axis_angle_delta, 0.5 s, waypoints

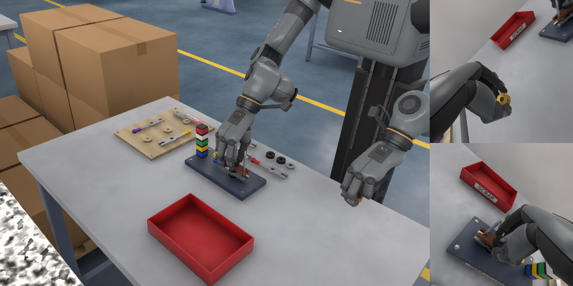R 602 1 63, 0 0 -100, 99 14 0, 22, tips 17 27 124, 25 67 125, 6 64 125, -13 40 66. L 476 279 76, 1 0 -100, -100 4 -1, 21, tips 17 -27 123, 25 -65 125, 6 -64 124, -14 -42 56. Base. Camera 1122 575 619, -52 -66 -55, -79 61 2

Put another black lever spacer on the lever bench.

right position: -0.1 0.0 0.1; gripper: 0.4; thumb: 0.1 1.2 -0.3; index: -0.1 -0.8 -0.2; middle: 0.0 -0.5 -0.2; ring: 0.0 0.0 -0.5
left position: 0.0 0.0 0.1; gripper: 0.6; thumb: 0.1 -1.6 -0.4; index: -0.1 0.9 -0.3; middle: 0.0 0.7 -0.3; ring: 0.0 0.0 0.0
base: 0.0 0.0 0.0
